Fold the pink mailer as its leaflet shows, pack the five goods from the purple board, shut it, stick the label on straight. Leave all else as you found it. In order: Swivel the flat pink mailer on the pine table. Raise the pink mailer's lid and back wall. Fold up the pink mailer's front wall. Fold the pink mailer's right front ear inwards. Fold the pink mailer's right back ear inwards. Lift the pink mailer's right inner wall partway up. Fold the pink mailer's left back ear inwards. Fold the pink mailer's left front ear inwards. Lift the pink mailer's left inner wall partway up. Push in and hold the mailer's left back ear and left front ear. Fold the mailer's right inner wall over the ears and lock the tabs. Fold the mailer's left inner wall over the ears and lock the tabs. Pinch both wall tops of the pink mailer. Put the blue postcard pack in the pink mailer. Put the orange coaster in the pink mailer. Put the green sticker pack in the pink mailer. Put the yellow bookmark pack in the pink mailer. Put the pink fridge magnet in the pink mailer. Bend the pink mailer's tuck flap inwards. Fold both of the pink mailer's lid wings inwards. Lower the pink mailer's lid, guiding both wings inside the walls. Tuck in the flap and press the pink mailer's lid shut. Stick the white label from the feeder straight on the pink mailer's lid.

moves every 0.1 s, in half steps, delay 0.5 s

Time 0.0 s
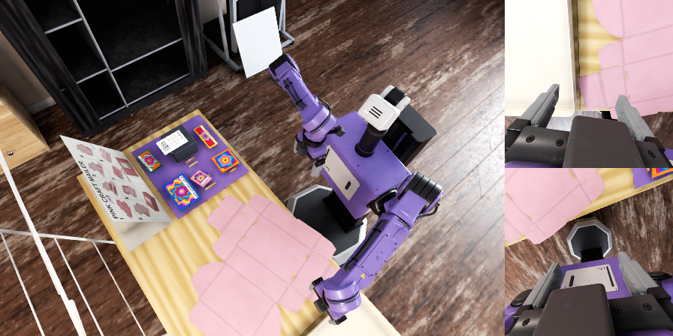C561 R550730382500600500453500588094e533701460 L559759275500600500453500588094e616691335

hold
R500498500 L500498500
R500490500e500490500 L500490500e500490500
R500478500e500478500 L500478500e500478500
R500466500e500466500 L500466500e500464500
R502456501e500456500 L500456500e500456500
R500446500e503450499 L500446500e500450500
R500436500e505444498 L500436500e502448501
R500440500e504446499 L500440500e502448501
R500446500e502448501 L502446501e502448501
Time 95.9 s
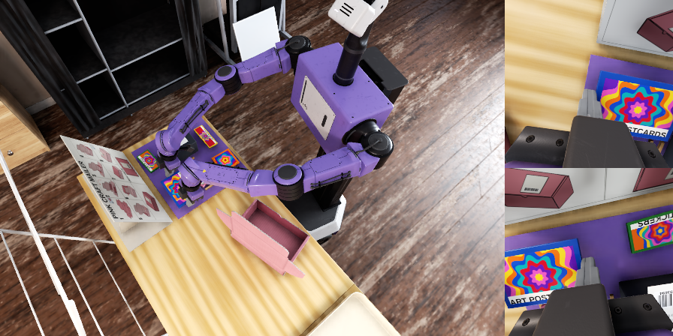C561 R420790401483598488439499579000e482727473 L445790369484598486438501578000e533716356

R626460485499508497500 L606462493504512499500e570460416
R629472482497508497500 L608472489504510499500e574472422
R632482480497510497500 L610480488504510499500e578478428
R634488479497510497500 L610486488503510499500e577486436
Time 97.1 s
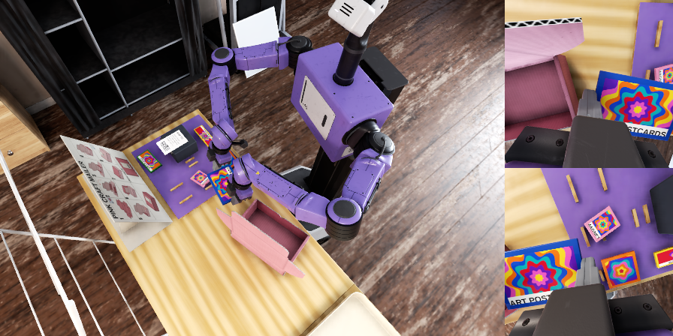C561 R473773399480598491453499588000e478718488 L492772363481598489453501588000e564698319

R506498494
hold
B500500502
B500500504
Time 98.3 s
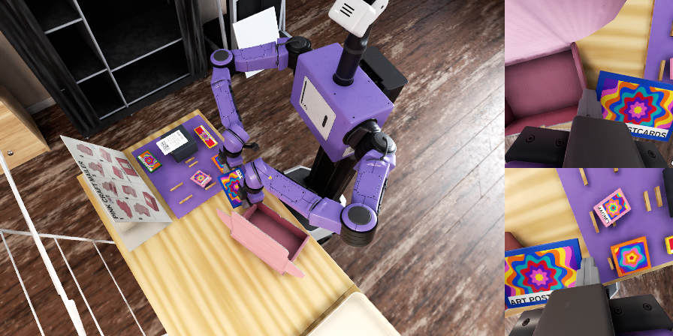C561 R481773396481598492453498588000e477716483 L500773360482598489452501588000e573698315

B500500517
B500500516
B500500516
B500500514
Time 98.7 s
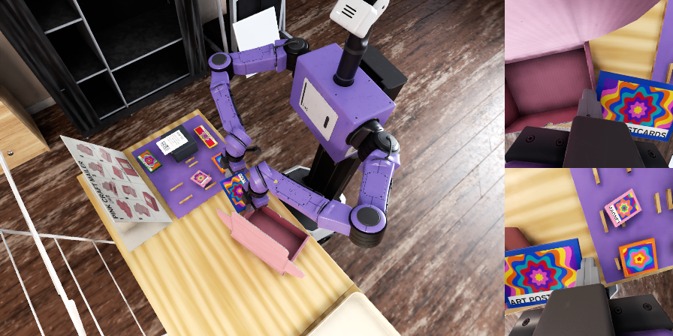C561 R483773391481598491449498586000e475716478 L504773356483598488448501586000e579698315

B500500512
B500500510
B500500507
B500500504
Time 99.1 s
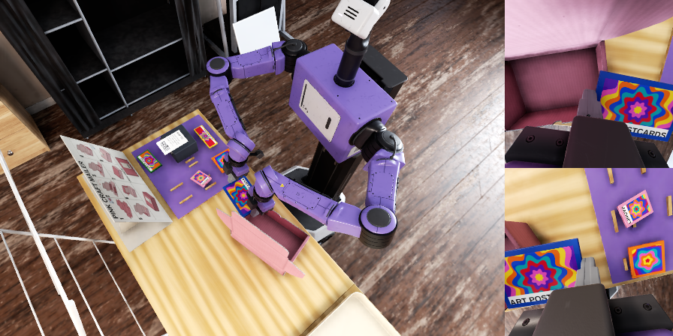C561 R486773385482598490445498584000e474716472 L509773351483598487444501583000e585698314

hold
B500500502
B500500504
B500500508
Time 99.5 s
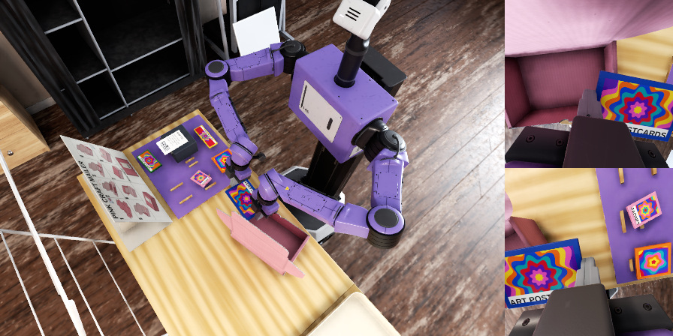C561 R488773382482598489442498582000e473716468 L512773349484598487441501581000e590698314

B500500510
B500500512
B500500514
B500500516
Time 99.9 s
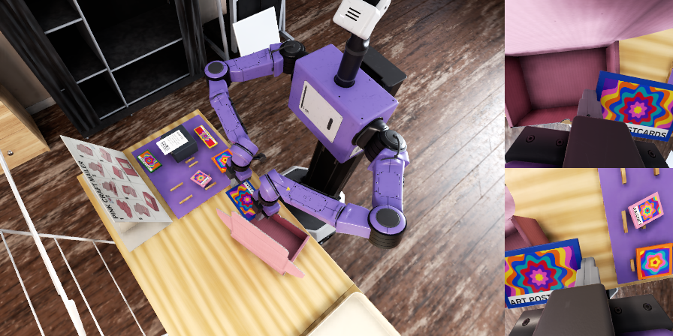C561 R489773381482598489442498581000e473716467 L512773348484598487441501581000e591698314

B500500517
B500500518
B500500518
B500500517
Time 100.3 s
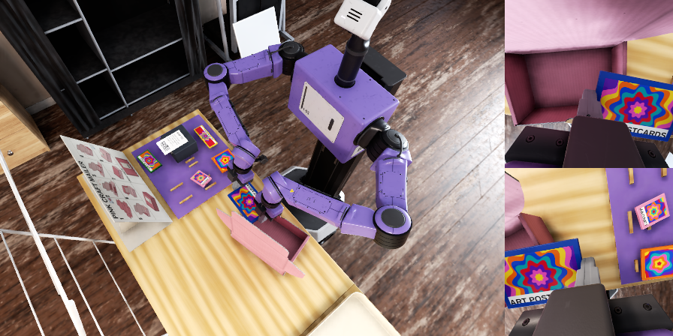C561 R491773378483598489439498579000e472716464 L515773346484598486438501579000e595698314

B500500516
B500500515
B500500514
B500500512
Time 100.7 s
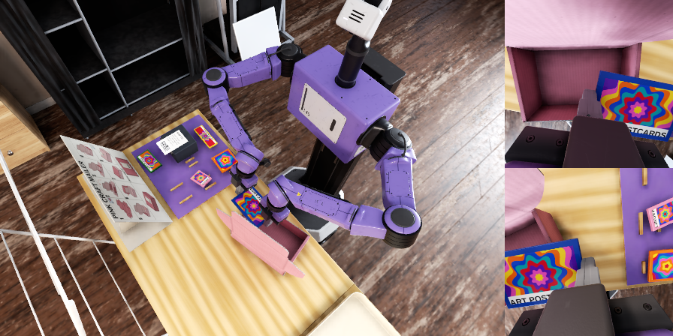C561 R494773373483598488435498576000e471716458 L520773342485598486435501576000e601698315

B500500509
B500500506
hold
B500500502
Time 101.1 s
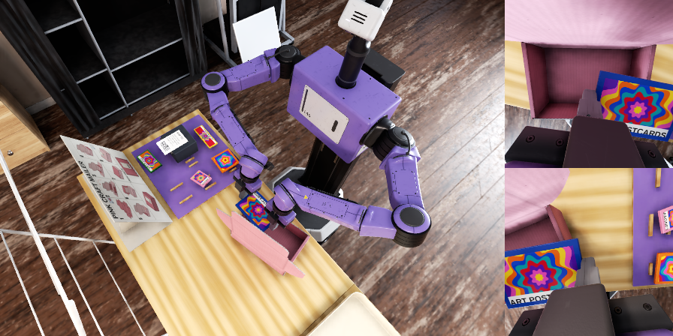C561 R497773369484598487432498573000e471716453 L525773339486598485431501573000e607698315

B500500503
B500500505
B500500508
B500500511
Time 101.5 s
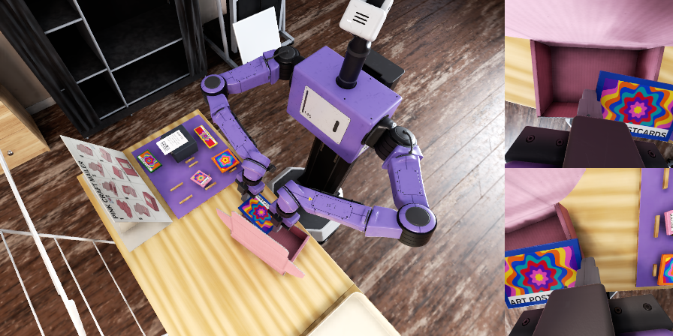C561 R499773367484598487430498572000e471716449 L528773337486598485430501571000e611698316

B500500513
B500500515
B500500516
B500500517
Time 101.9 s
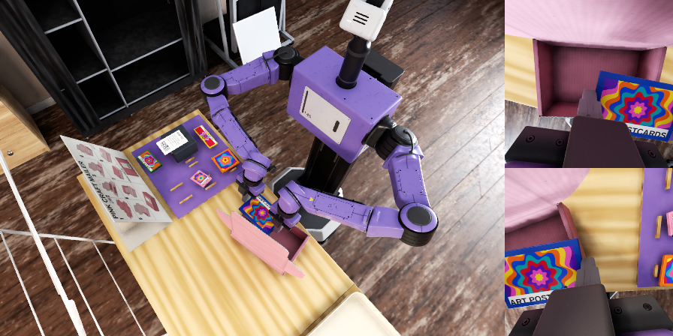C561 R500773366484598487430498571000e471716448 L529773337486598484429501570000e612698316

B500500517
B500500518
B500500517
B500500516
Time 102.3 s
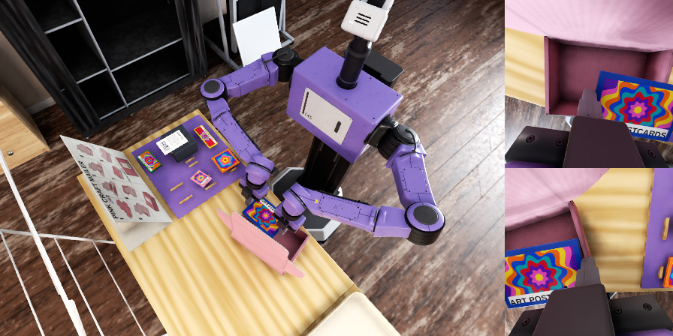C561 R503773362485598486427498568000e471716444 L533773335487598484426501567000e616698317

B500500514
B500500513
B500500511
B500500508
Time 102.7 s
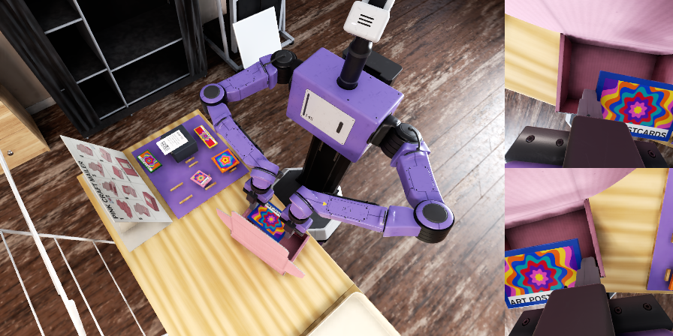C561 R507773358485598485423498564000e471716438 L538773332488598483423501564000e622698318

B500500505
hold
hold
hold
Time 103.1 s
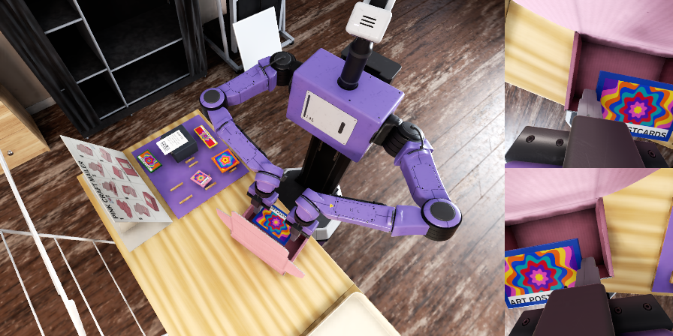C561 R511773355486598485421498561000e471716433 L543773330488598483420501561000e628698319

hold
hold
R499514491 L487514502
R490534486 L478532497
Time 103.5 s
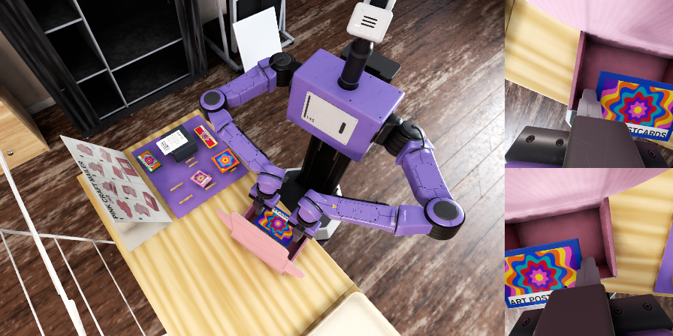C561 R512773354486598484420498560000e471716431 L544773329489598483420501559000e630698320

R485560482e506540500 L473560493
R488578481e508550503 L473578493
R495590485e513558500 L480592495
R500592489 L485592499
R503576492 L489574500
R505556493 L490554503e485532499
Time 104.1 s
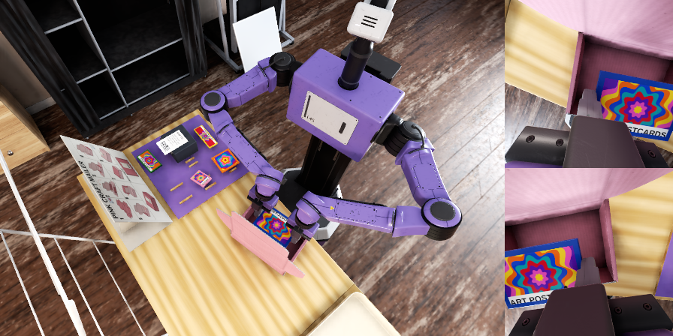C561 R510776352486598484420498560000e471718431 L543776328489598483420501559000e628699320

R506536496 L494536506e492524499
R508526496e504514499 L494528506e494520500
R510518497e504512501 L495518507e496512501
R508510496 L496510505
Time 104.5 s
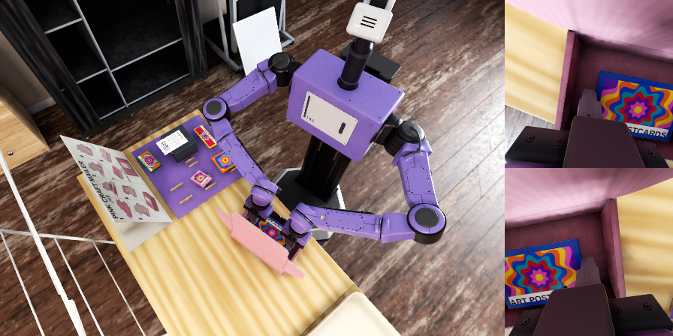C561 R508792350487598485420498560000e473727431 L540792326489598483420501559000e623706319

R504504501 L499504504501500503500
R499500504 L502500501
R495498507 L505496498
R492496506 L508494494
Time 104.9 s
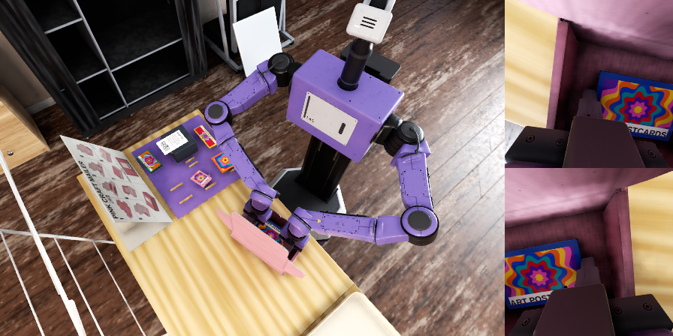C561 R507799350486598485420498560000e474731431 L540799326489598483420501559000e621710319

R494496504
hold
hold
hold
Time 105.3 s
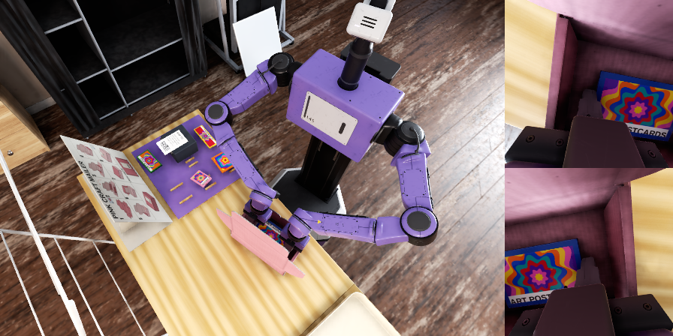C561 R507800350487598484420499560000e474731431 L540800326488598483420500559000e621711319

R499466502 L502474501
R501430504e488470504 L504444501
R499388510e480448510 L503408503e523458500
R498372525500496500500e474438519 L508390503502498501500e532454500
R482378557503484499500e461438550 L518380496511492504500e552456503
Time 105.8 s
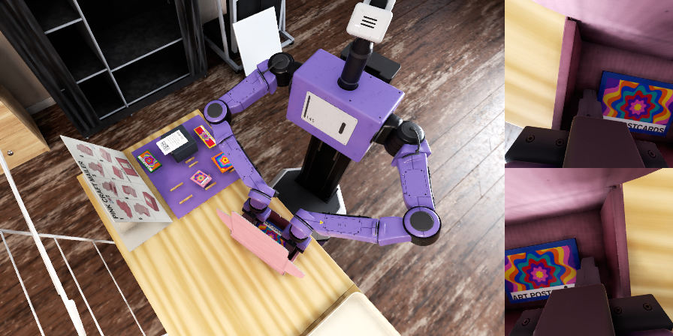C561 R506800351487598484420500560000e474731433 L541800325487598483420500560000e623711319

R466404592506468500540e453452587 L535382485523484508500e576464507
R450442625511450500540e451476623 L555396470532476511500e604480513
R443470639513438500540e459492642 L571412459538474513500
R440490646515430499540e472502653 L586428448540472514500
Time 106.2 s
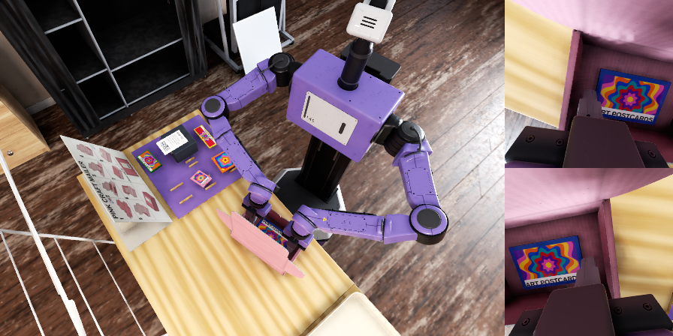C561 R506787352487598483420500560000e472726433 L542789325487598483420500559000e625707319

R440496646515428501540e485494658 L594436442542470515500
R440498648515426501523e502490658 L598442439542470515500
R440498648515428501500e517484658 L595446440542472515500
R440500648517428500500e531482655 L577454451534476512500
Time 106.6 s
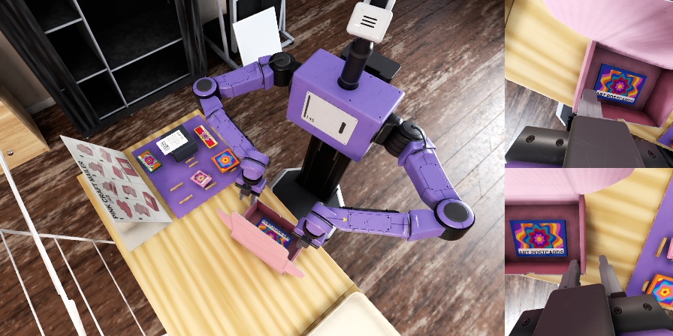C561 R500771368491598484409499542042e464717447 L548769322483598495414488550000e638700320

R441510645517428500500 L555468464525482509500
R448538630517426500500 L530484481
R456568608515430499500 L514494490
R472578569511450500500
